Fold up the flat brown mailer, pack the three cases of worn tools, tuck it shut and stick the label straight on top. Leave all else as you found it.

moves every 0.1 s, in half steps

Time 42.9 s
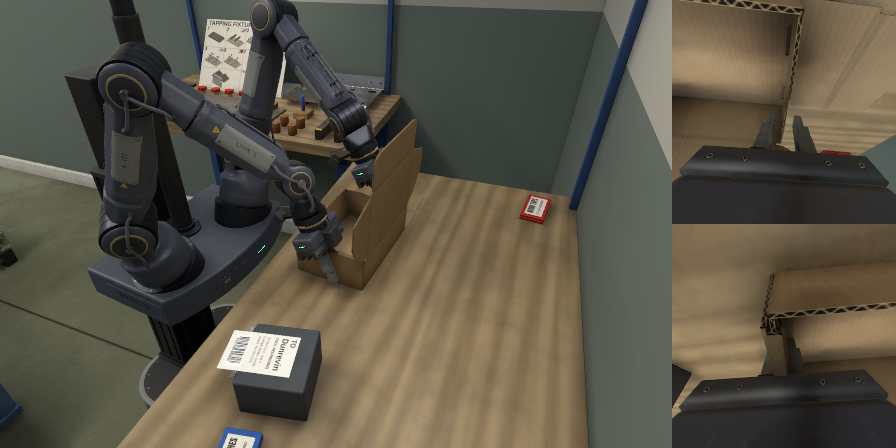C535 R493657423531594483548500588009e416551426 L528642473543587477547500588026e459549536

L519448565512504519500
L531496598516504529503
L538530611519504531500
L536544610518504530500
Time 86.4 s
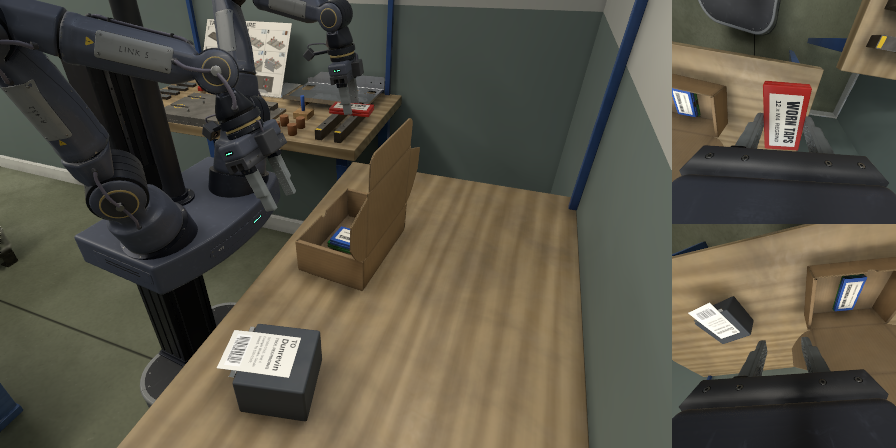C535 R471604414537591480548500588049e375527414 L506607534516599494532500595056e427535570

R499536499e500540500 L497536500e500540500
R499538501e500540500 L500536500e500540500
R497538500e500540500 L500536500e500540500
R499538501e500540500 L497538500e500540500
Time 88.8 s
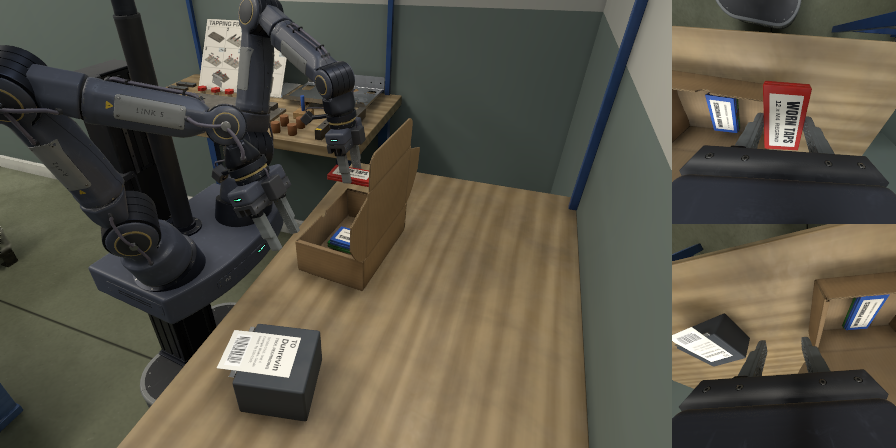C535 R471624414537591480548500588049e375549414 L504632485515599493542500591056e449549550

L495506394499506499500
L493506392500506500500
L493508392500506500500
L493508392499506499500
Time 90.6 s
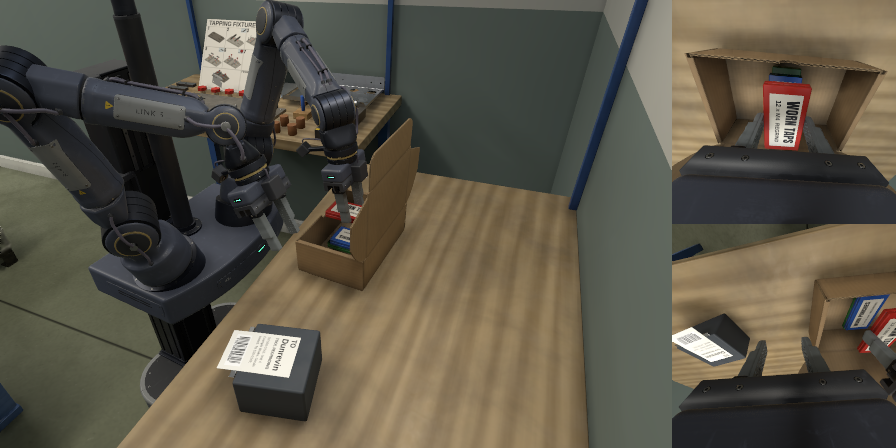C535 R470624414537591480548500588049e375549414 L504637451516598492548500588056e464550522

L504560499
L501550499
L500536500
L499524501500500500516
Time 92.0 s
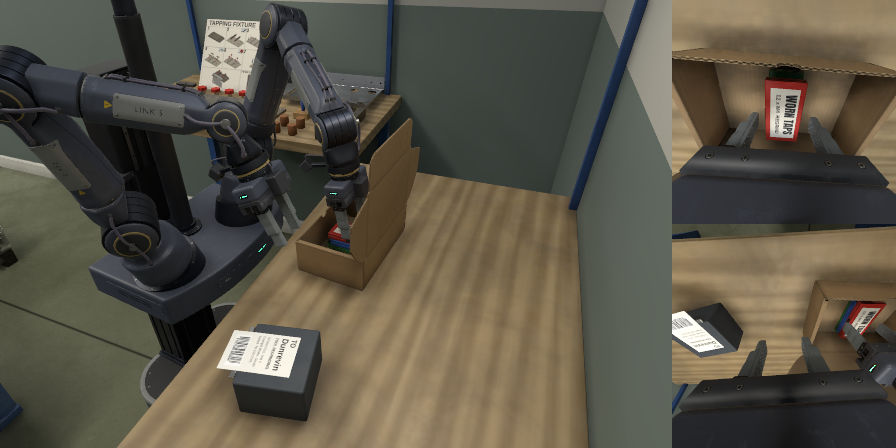C535 R473621414537592486531502595049e375549414 L504642451515598492548500588072e466551520

R525460500497438511500 L515396538500532500497
R525460500496438510500 L531406564500552500500
R526464498496440510500 L544426580500568500489
R528464498496440510500 L551432590500576500500
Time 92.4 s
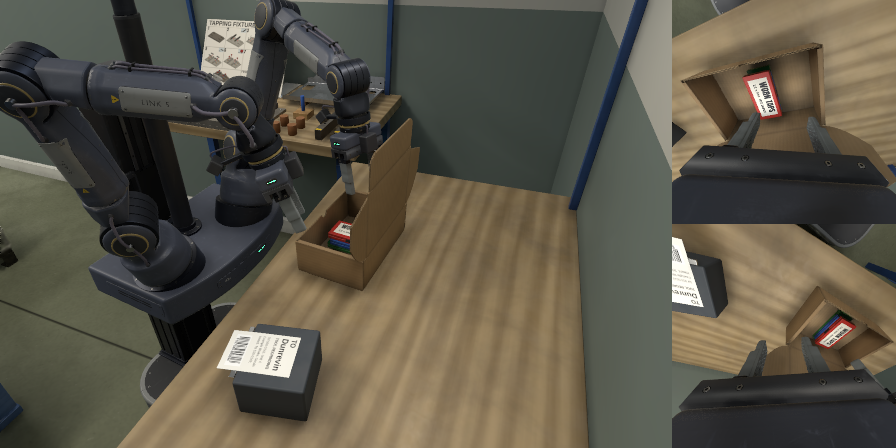C535 R479612413532595500485505599049e382548415 L511622464511598486577500564064e461550536

R531466495497440511500 L551434587501578501496
R533470491497442511500 L551438582501576499500
R538472485497440508500 L555442569501578499495
R546476481497440508500 L561452541501578499500
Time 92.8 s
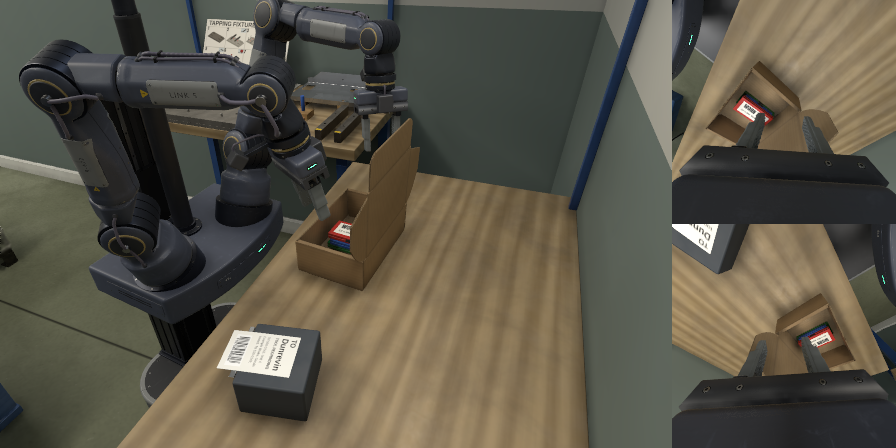C535 R487606411522597510443504582049e396548416 L522608481502598482599500512055e461550542

R553480477496442510500 L570462513501578499496
R560486473496444510500 L575476480500574500500
R557490473497450508500 L571486462500568500500
R536496482499470504500 L544496468501542499500
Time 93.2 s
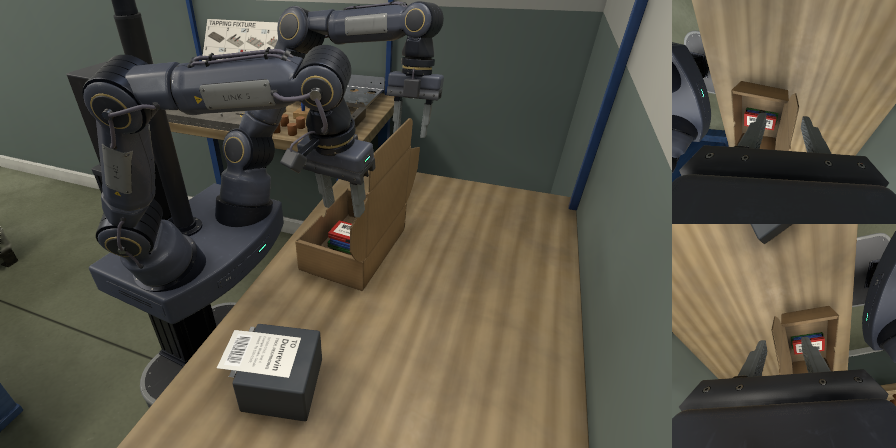C535 R499602406509598515414500552049e418555415 L539602479492598484591500458051e478557531

R511498495500490500500
hold
hold
hold
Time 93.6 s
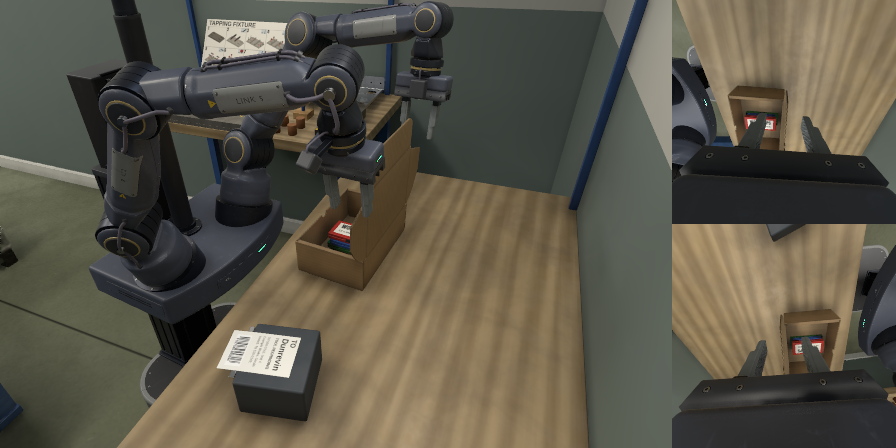C535 R501602405508598515412500548049e421556414 L540602478492599485588500452051e480558529

hold
L499500499
R499500501 L497500497
hold
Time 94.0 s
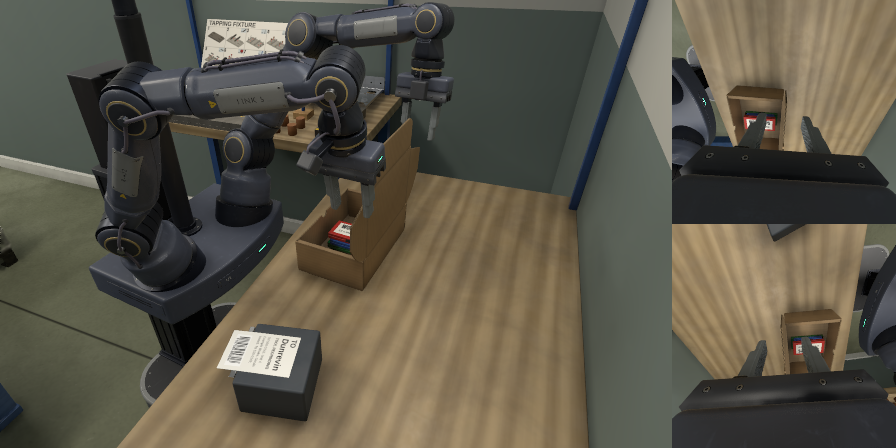C535 R501602405508599515412500548049e421556414 L540603478492599485588500452051e480558528

hold
hold
hold
Re502506490
Re499508479
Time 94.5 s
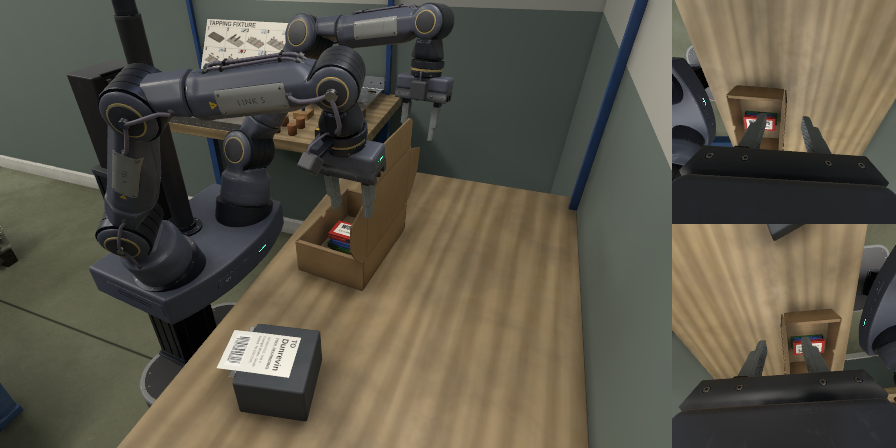C535 R501603405508599515412500548049e421556414 L540603477492599485588500452051e480558528

Re499510473
Re501510472
Re502510473
Re502512473
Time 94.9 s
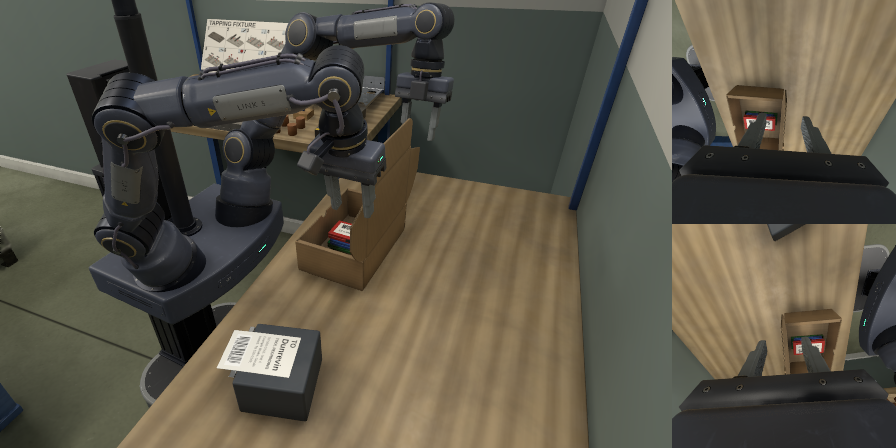C535 R501603405508599515412500548049e420558408 L540603477492599485588500452051e480558528

Re502512476
hold
hold
hold
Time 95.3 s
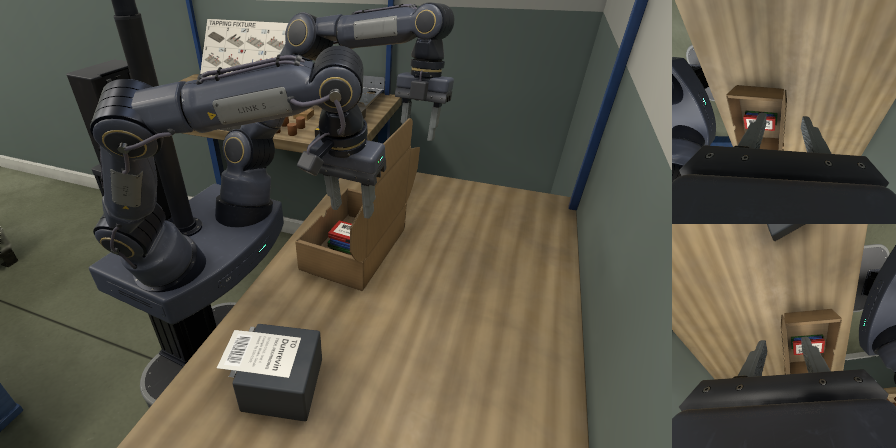C535 R501603405508599515412500548049e420560405 L540603477492599485588500452051e480558528

R499516504500500500490 L496514499500500500490
R500534508500500500478 L493532496500502500478
R500542508 L493542493e496498499
R500542508501500499476 L493542493499500501473
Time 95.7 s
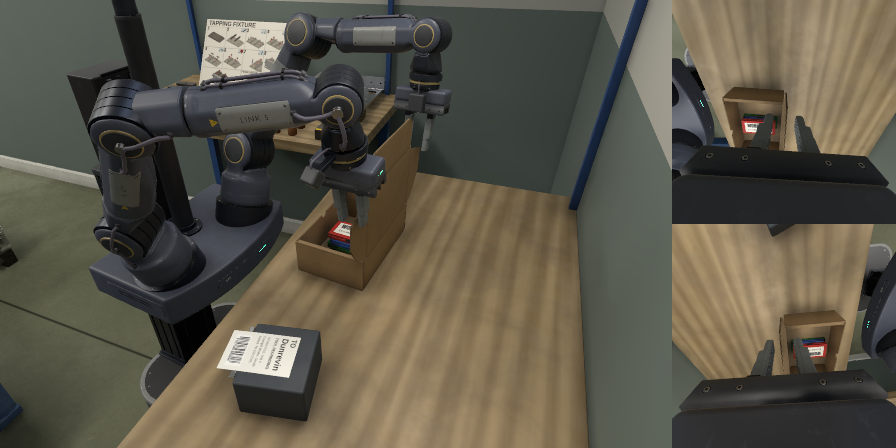C535 R502610407508599515412500548021e419560404 L540610476491598485587500452024e479558529

R500536506 L494534494
R501524504 L496524499
R500512503 L496512499
R499504501
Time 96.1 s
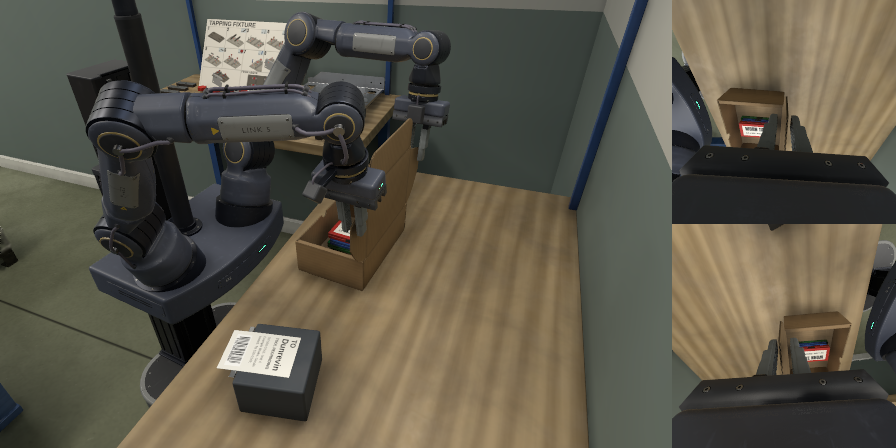C535 R502615407509598516412500548017e419560403 L539615476491598484588500452018e479558529

hold
R497498500500500500482 L497500500501500499482
hold
L499498501
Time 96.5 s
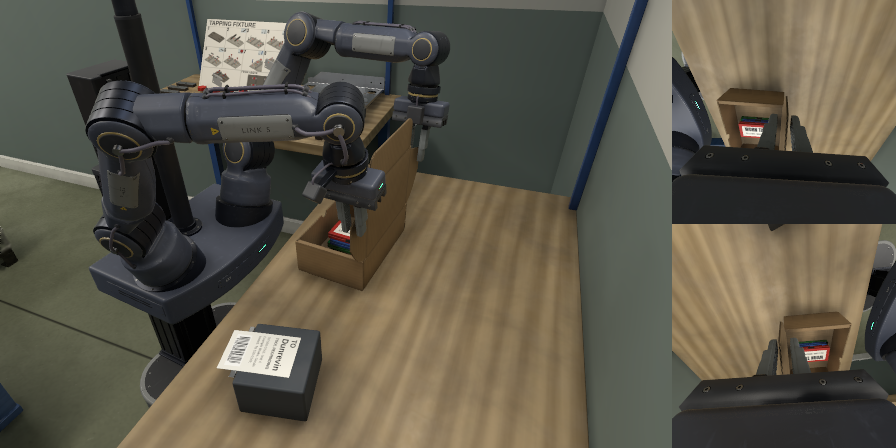C535 R502615407509598516412500548017e419560403 L539615475492598485588500452018e479558529

hold
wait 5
R497498503
L497498503
hold
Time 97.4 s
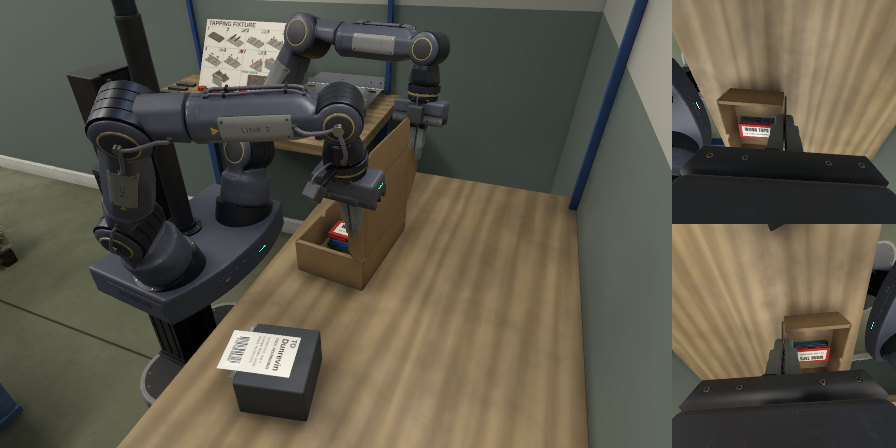C535 R502615407509598516412500548002e419560403 L539615476492598485588500452003e479558529

R497498503
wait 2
R493498504500514500500 L490498504500484500500
R487498510500532500500 L484498507500468500500
R483498514500546500500 L479498507500454500500
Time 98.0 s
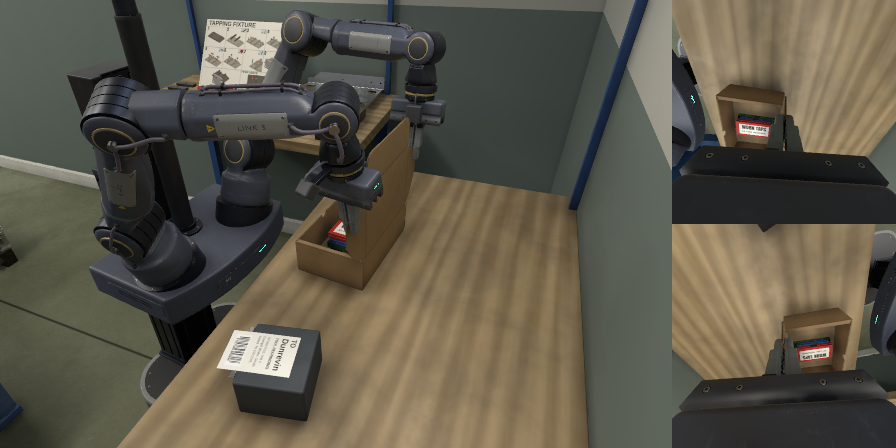C535 R501615408510598515416500554002e416558404 L538615476493598484591500459003e477556531

R483498517500556500500 L477498505500444500500
R481498521499564501500 L472498502500438500500
R484498524500566503500 L470496501499434501500
R485498525500568503500 L470496495499432501500
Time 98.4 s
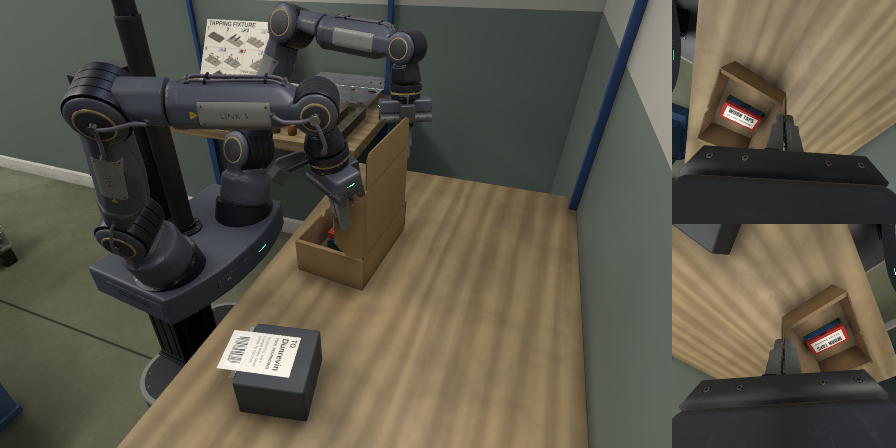C535 R497615412516598508453500588002e409554409 L533615477502598482600500508003e469553535

R490498527500568503500 L470498492500432500500
R491498528500568500500 L472498488500432500500
R495498530500568500500 L472498485500432500500
R499498528500566500500 L473498484499434499500
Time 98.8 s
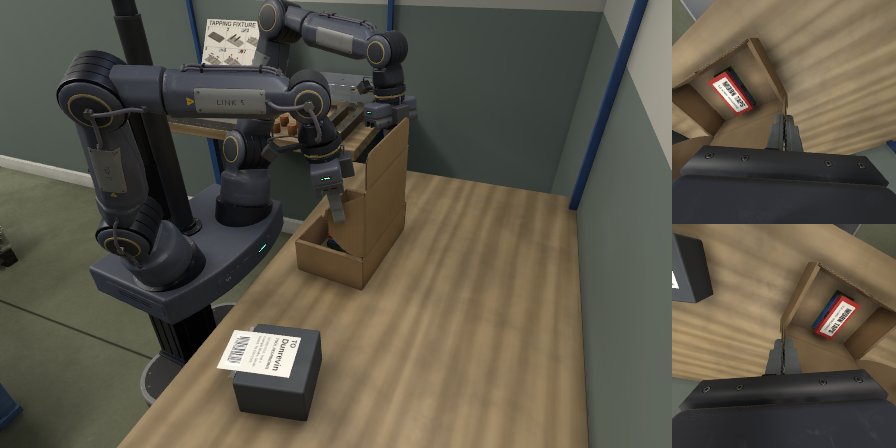C535 R496615418518598499504500600002e407551414 L527615475510598486582500557003e463550536

R501500527500562497500 L475498483497438497500
R498502527499558493500 L475500485494444494500
R495504527496550487500 L475504488490450490500
R490508524493540481500 L475506494488460484500
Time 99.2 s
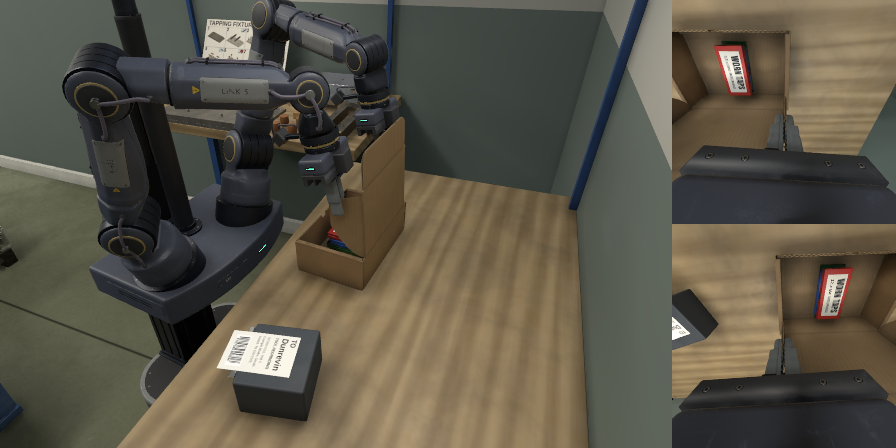C535 R496616424521597489546500589002e406550419 L522615472521597488549500587003e458549538

R485510520492526477500 L476510498485474481500
R483514517489512474500 L476514504483488477500
R480516514485504473500 L476516509484496474500
R479518512485500473500 L477518511485500473500
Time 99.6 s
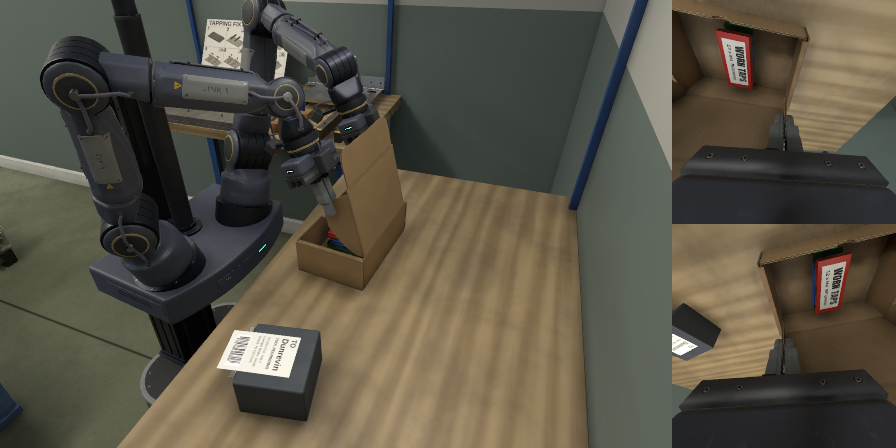C535 R492619427538590477557497582002e397547421 L517619473540590481538503592003e451549548

R480518511486500474500 L480518511485502473500
R481520510486500474500 L481520510485500476500
R483520508486500477500 L483520508486500477500
R486516508489498480500 L486516505489500480500
